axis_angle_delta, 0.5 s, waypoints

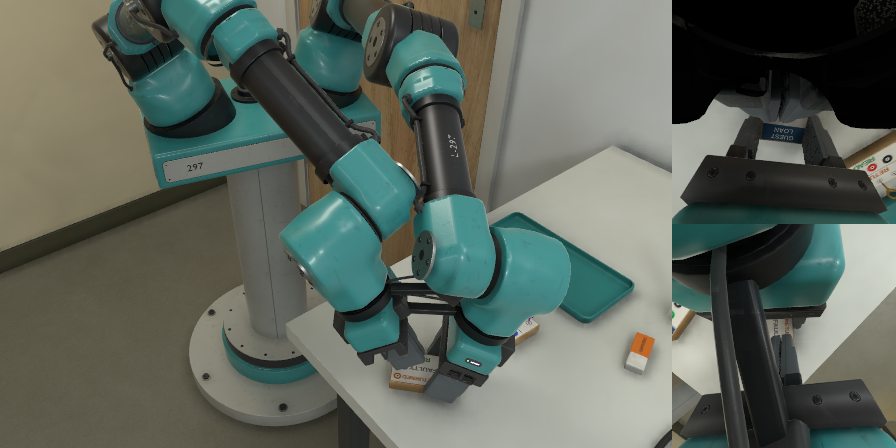R 795 -9 56, 20 43 -88, 91 -42 1, 1. L 807 37 19, -18 -28 -94, -85 52 1, 49. Camera 1222 -241 640, -74 26 -62, 34 94 -2

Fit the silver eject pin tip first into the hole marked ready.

right position: -0.7 -0.3 0.3; rotation: 0.01 0.00 -1.00 5.5; gripper: 0.1
left position: 0.0 0.1 0.0; gripper: 4.0
